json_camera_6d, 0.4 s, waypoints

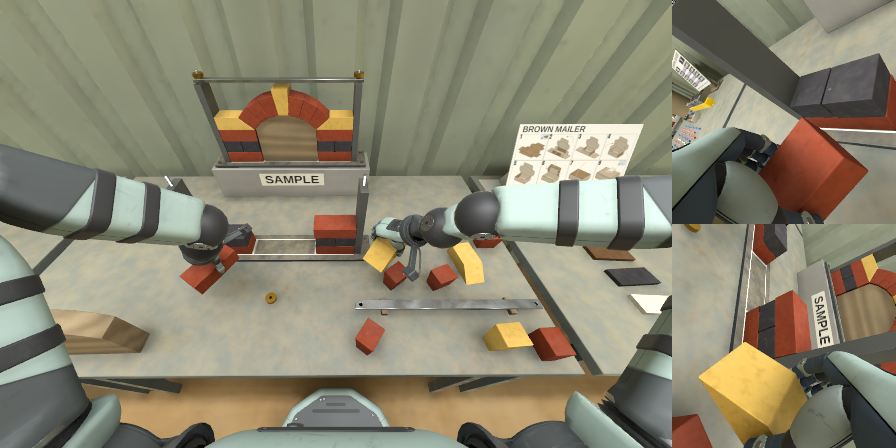R 131 56 572, 16 51 85, -74 -51 45, 52, tips 13 6 105, 18 71 105, 3 71 105, -11 71 102. L -314 102 571, 0 67 74, 85 39 -35, 52, tips 12 -7 105, 18 -72 106, 3 -72 105, -10 -72 102. Base. Head 0 48. Camera 605, 0 -67 -75
{"right": {"position": [0.131, 0.056, 0.572], "rotation": [-0.655, 0.697, -0.292, -0.738, -0.506, 0.446], "gripper": 0.052, "thumb": [0.013, 0.006, 0.105], "index": [0.018, 0.071, 0.105], "middle": [0.003, 0.071, 0.105], "ring": [-0.011, 0.071, 0.102]}, "left": {"position": [-0.314, 0.102, 0.571], "rotation": [0.524, -0.630, 0.573, 0.852, 0.388, -0.352], "gripper": 0.052, "thumb": [0.012, -0.007, 0.105], "index": [0.018, -0.072, 0.106], "middle": [0.003, -0.072, 0.105], "ring": [-0.010, -0.072, 0.102]}, "base": [0.000, 0.000, 0.000], "head": [-0.001, 0.837]}

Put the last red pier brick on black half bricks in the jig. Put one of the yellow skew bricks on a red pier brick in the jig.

{"right": {"position": [0.064, 0.061, 0.548], "rotation": [-0.807, 0.565, -0.172, -0.553, -0.622, 0.554], "gripper": 0.037, "thumb": [0.013, 0.029, 0.102], "index": [0.018, 0.058, 0.104], "middle": [0.003, 0.064, 0.104], "ring": [-0.011, 0.067, 0.102]}, "left": {"position": [-0.306, 0.063, 0.572], "rotation": [0.751, -0.490, 0.443, 0.661, 0.558, -0.502], "gripper": 0.037, "thumb": [0.013, -0.038, 0.098], "index": [0.017, -0.057, 0.104], "middle": [0.004, -0.060, 0.103], "ring": [-0.010, -0.067, 0.102]}, "base": [0.000, 0.000, 0.000], "head": [-0.001, 0.836]}
